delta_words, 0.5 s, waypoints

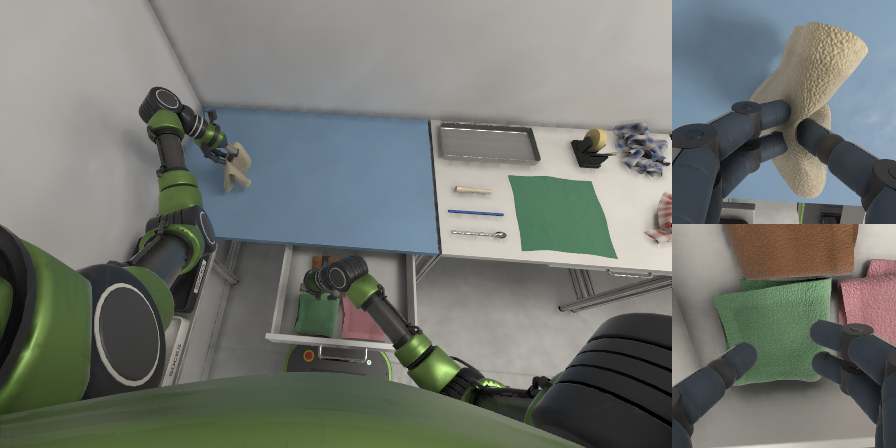R -43 890 217, 0 100 0, 100 0 -9, 34, tips 0 -26 145, 12 25 147, -12 25 147. L -345 723 596, 2 98 17, 100 0 -9, 1, tips 0 15 144, 12 -4 146, -12 -3 145. Base. Head 6 63. Camera 1692, 0 89 45, 100 0 0

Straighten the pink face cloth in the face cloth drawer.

R right 62 down 35 near 36 open 4t500498500i500502500m500502500 L right 0 close 1t500471484i500523487m500522488 B500500500 E501500
